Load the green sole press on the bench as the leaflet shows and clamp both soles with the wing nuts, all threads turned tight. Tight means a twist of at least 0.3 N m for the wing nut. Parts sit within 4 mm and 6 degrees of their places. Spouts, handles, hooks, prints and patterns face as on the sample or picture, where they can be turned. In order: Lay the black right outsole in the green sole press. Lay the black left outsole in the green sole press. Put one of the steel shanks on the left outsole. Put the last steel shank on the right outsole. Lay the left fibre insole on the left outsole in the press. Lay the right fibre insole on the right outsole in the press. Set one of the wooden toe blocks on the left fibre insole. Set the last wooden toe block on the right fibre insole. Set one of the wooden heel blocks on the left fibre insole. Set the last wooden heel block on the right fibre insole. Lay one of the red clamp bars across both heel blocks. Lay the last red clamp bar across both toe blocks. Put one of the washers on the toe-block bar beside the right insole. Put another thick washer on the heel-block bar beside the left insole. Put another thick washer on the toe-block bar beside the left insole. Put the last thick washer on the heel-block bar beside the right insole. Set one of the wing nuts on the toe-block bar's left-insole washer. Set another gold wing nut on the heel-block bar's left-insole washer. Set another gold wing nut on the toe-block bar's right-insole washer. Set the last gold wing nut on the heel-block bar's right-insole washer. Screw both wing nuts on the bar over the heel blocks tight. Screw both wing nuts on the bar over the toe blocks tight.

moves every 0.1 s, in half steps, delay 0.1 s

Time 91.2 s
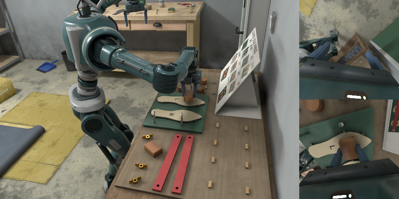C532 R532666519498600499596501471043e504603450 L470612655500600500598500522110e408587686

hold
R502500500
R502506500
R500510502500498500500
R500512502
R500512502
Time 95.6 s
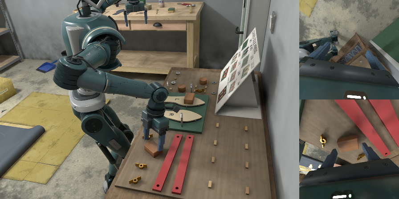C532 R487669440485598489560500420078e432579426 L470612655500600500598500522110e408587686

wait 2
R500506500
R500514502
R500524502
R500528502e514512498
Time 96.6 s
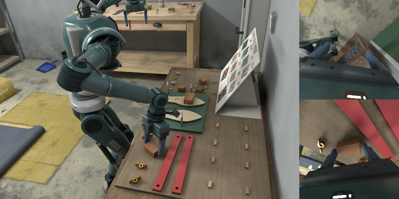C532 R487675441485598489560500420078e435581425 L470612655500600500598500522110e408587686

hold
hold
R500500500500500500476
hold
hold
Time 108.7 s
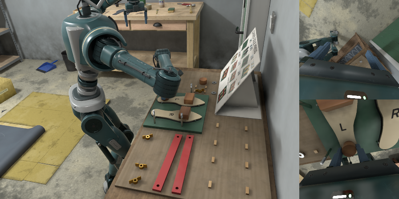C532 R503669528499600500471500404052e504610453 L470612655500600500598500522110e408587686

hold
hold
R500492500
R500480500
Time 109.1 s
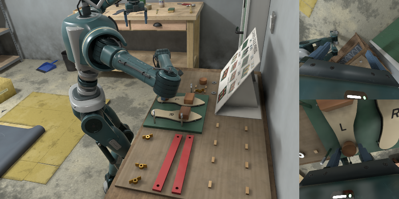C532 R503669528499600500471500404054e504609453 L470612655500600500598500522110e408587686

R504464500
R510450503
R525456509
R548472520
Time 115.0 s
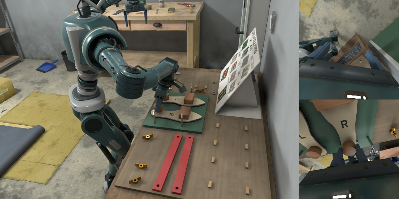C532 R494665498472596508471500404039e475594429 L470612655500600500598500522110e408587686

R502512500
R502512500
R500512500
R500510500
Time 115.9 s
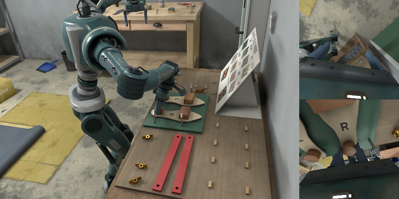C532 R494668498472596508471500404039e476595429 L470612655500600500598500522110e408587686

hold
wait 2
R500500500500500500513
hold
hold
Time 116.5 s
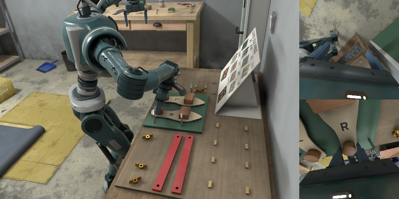C532 R494668498472596508471500404052e476595429 L470612655500600500598500522110e408587686

hold
hold
R500492500
R500478500
R502464496500496498500
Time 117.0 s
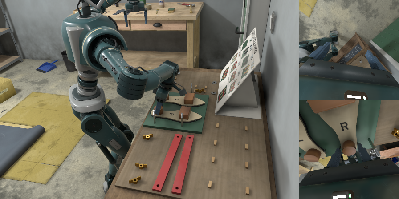C532 R494667498472596508471500404052e476594429 L470612655500600500598500522110e408587686

R503454492500490498500
R509460477502476496500
R517480460503458492500
R524494438503440488500
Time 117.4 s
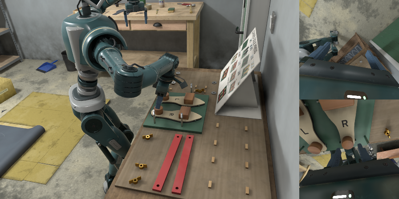C532 R496659494474596506484502401052e472590428 L470612655500600500598500522110e408587686

R526498421503428488500
R522498406503422490500
R519500396501420492500
R517504383499418494500e434460494
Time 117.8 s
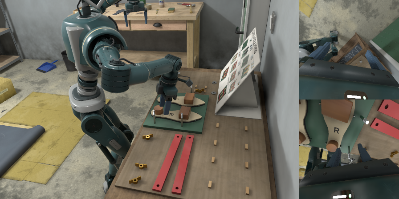C532 R501658476482598497538504407052e460582425 L470612655500600500598500522110e408587686

R514510373499418496500e434462498
R510524372498424498500e447468502
R508542374496430498500
R506542400496444500500
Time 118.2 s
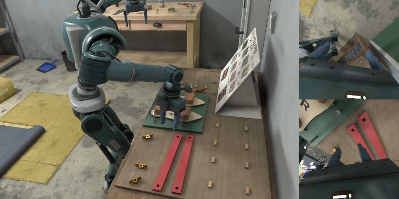C532 R504662449489599488583502444052e448575425 L470612655500600500598500522110e408587686

R502532432496462500500
R500518464496480500500
R499506488498494500500
hold
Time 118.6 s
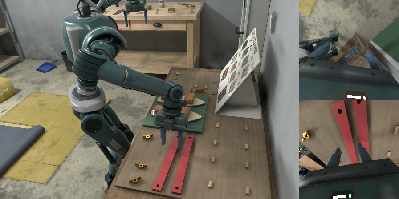C532 R504668435493598483594501465052e448573426 L470612655500600500598500522110e408587686

hold
hold
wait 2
R502500502
hold
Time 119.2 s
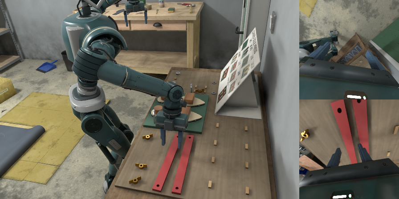C532 R505668436493598483594501465052e448574426 L470612655500600500598500522110e408587686

hold
R499504496500500500490
R495510489
R492516481
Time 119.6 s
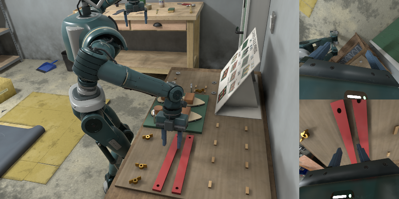C532 R504669435493598483594501465042e448574426 L470612655500600500598500522110e408587686

R491520475
R487524472
R487524472
R491520479
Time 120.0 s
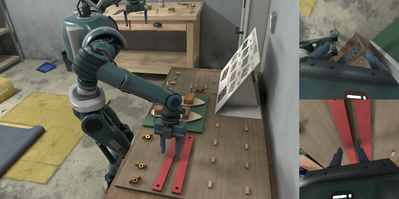C532 R502674429493598483594501465042e448573426 L470612655500600500598500522110e408587686

R496520487
R499518496
R500516500
R500510500
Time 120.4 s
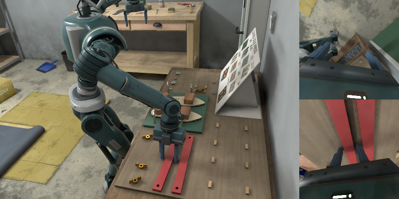C532 R501678427493598483594501465042e449574425 L470612655500600500598500522110e408587686

R500506500
hold
hold
R500506500500500500476
hold
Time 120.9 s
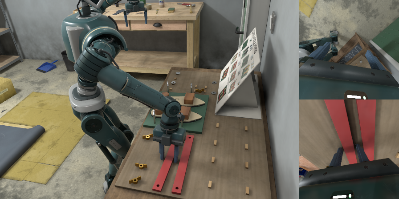C532 R501678427493598483594501465039e450574425 L470612655500600500598500522110e408587686

R500504498
hold
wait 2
R500496498
R500482498e486498500
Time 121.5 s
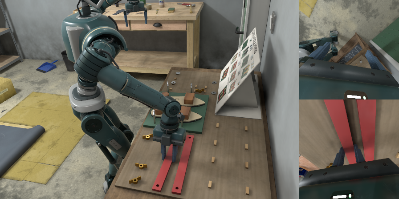C532 R501678427493598483594501465029e449574426 L470612655500600500598500522110e408587686

R500458500e473490503
R500430502e463480505
R500412502
R500408500
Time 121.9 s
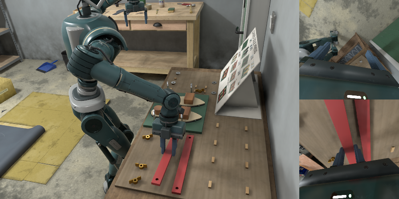C532 R501665427493598483594501465029e442570427 L470612655500600500598500522110e408587686

R499416510
R500426530
R504444563
R506468601500498500500e519508496
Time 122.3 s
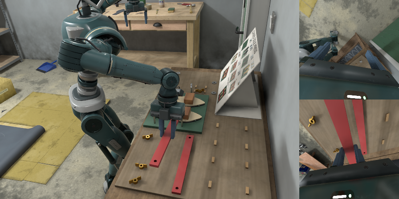C532 R501650434493598483594501465029e437566428 L470612655500600500598500522110e408587686

R506486630e544524489
R505494642500496500500e566536486
R503498641
R501500639502496500500
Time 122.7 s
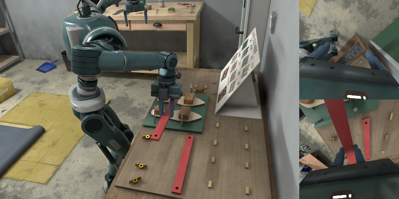C532 R502648464493598483594501467029e451574426 L470612655500600500598500522110e408587686

R498500629
R497500623502498500500
R496500616502498500500
R492500610502496500500
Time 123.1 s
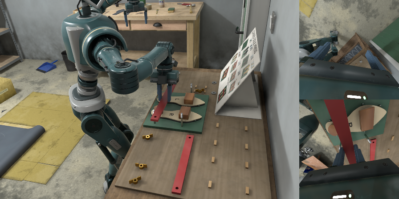C532 R501648491493598483595501468029e478594430 L470612655500600500598500522110e408587686

R491508602e608592572
R491520590e588566573
R491526569500498500500e563536558
R493522543e538512537
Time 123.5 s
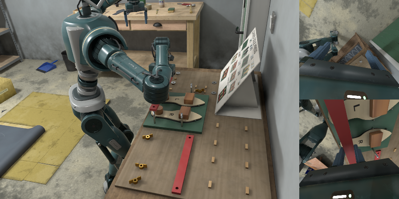C532 R499652510494598483595501470029e498609446 L471612655500600500598500522110e408587686

R495514522e518500516
hold
R500498502
hold
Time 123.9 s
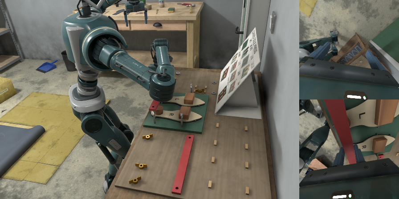C532 R499655513494598483596501471029e500610448 L470612655500600500598500522110e408587686

hold
hold
hold
R498496500
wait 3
R500500500
R500504500498498500500
R500508500496498501500e506498501
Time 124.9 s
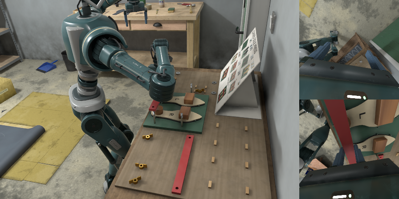C532 R499655513494598483596501471029e500610448 L470612655500600500598500522110e408587686

R500508500e506492503
R500506500e502494500
R498508500e500496498
R498508500
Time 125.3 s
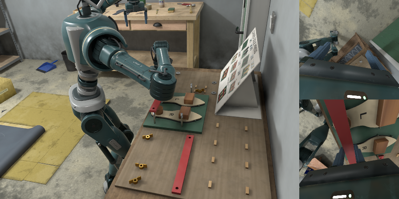C532 R499658513493598482596501471029e500609448 L470612655500600500598500522110e408587686

R500508500
R500508500
R500508500
R500508500
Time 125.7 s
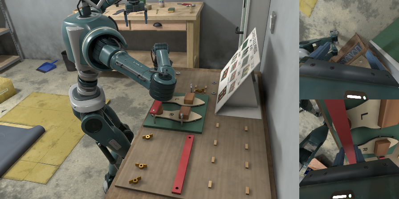C532 R499660513493598481596501471029e500610448 L470612655500600500598500522110e408587686

R500508500
R500508500
R500508500
R500508500
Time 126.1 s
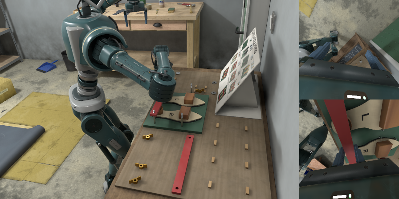C532 R499663513493598482596501471029e500610448 L470612655500600500598500522110e408587686

R498508500
R498508500
R500506500
hold
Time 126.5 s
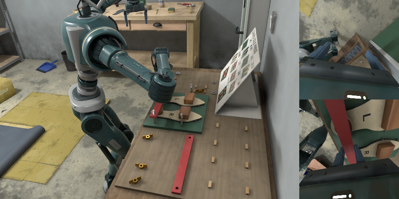C532 R499665513494598482596501471029e499611448 L470612655500600500598500522110e408587686

hold
R500504498498500500513
hold
hold
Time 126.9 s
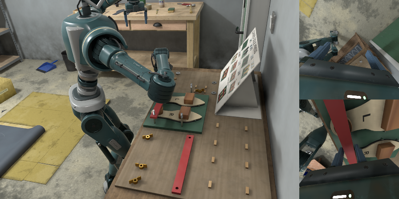C532 R499665513494598482596501471042e499611448 L470612655500600500598500522110e408587686

hold
R500496500
R500484500
R500470498
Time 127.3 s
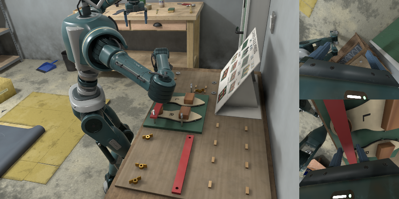C532 R499664513494598481596501472042e500611448 L470612655500600500598500522110e408587686

R499458488
R502456466502500500500
R507470428504500499500
R511488395504500499500
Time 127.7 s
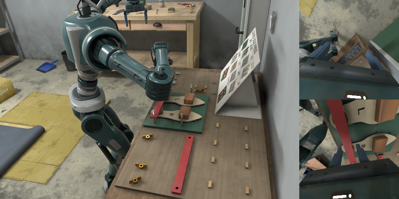C532 R500656502494598484596501471042e492603439 L470612655500600500598500522110e408587686

R516496373506500499500
R521498366506500499500
R523498366506500497500e359416464
R524498368506500497500e379436483
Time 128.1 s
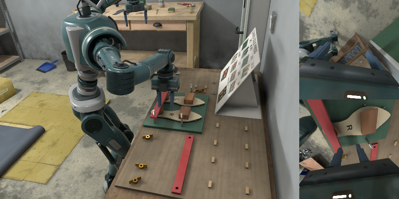C532 R504655476495599488596501471042e461584425 L470612655500600500598500522110e408587686

R528498374508500497500e412458497
R531502383508500499500e443474501
R534514389506500497500e469488502
R535528400506498497500e492496501
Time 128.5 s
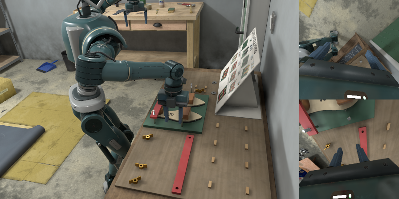C532 R511657450497600495596501470042e447577425 L470612655500600500598500522110e408587686

R535546412506498497500e510506499
R531556427506500499500e523516497
R524546451504500499500
R515528474
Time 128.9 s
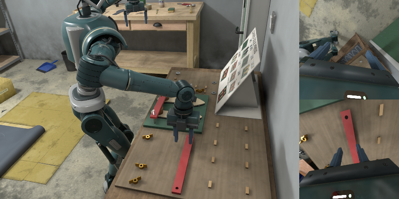C532 R517667434499600500596501471042e450580424 L470612655500600500598500522110e408587686

R505514491
hold
hold
hold
hold
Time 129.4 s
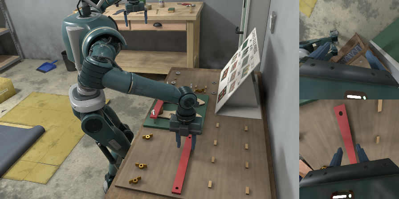C532 R518669433499600500596501471042e451580424 L470612655500600500598500522110e408587686

R499504496
R497510490
R494516481
R491522475
R489524472
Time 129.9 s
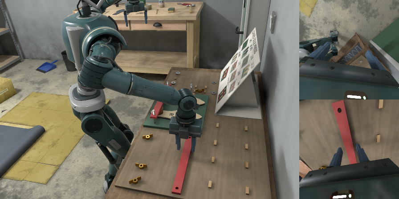C532 R517671430499600500596501471042e451580424 L470612655500600500598500522110e408587686

R490522470
R493522479
R496520487
R499518494
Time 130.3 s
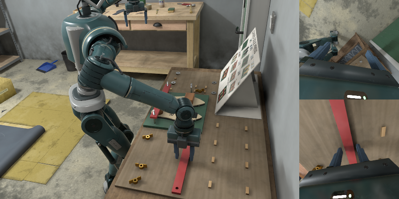C532 R515676424499600500596501471042e452581424 L470612655500600500598500522110e408587686

R498516498
R500512500
R502506500
hold
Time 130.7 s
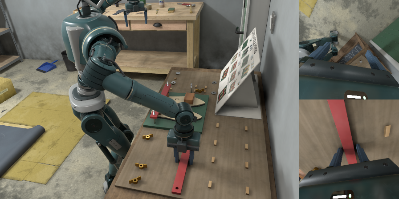C532 R515679424499600500596501471043e453581424 L470612655500600500598500522110e408587686

hold
R500504500500500500476
hold
hold
hold
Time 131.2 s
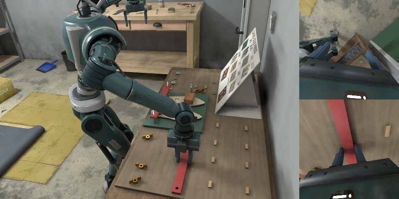C532 R515679424499600500596501471030e453581424 L470612655500600500598500522110e408587686

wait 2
R500496500
R500482500
R500456500
R500428500e468488500
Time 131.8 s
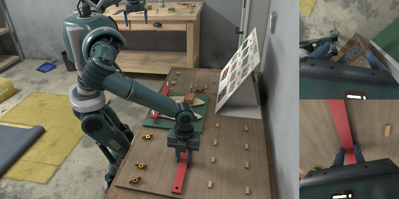C532 R515677424499600500596501471029e451580424 L471612655500600500598500522110e408587686

R501412508
R503408521
R506416545
R513422576
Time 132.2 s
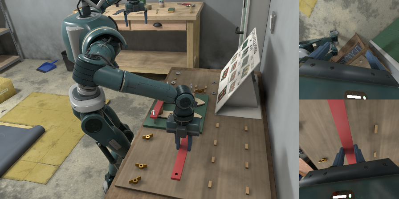C532 R515659427499600499596501471029e445577425 L470612655500600500598500522110e408587686

R516442599
R517468609e532518498
R518486613
R520494617
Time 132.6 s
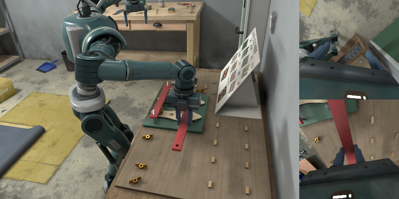C532 R519649449499600499596501471029e452579425 L470612655500600500598500522110e408587686

R520498617
R520498617
R520498615
R520498617
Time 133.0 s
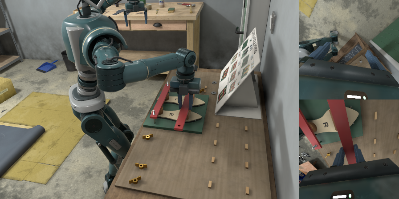C532 R523649475499600499596501471029e470589427 L470612655500600500598500522110e408587686

R518506611
R517518605
R514524584e569542543
R509522558502500500500e544526532
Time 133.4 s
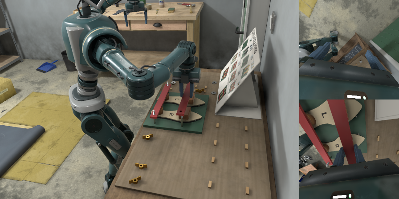C532 R527652498499600499596501471029e489601437 L471612655500600500598500522110e408587686

R504512531e522512517
R501504510
hold
hold
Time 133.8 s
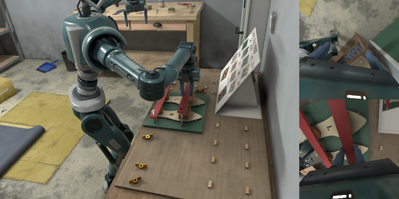C532 R528655504499600500596501471029e491602439 L470612655500600500598500522110e408587686

hold
R498498500
R498502498
R498506498
R500508498
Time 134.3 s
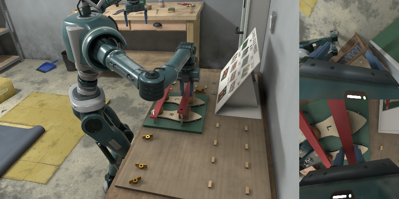C532 R528656504499600500596501471029e491602439 L470612655500600500598500522110e408587686

R500508500
R500506500
R500506500
R500508500
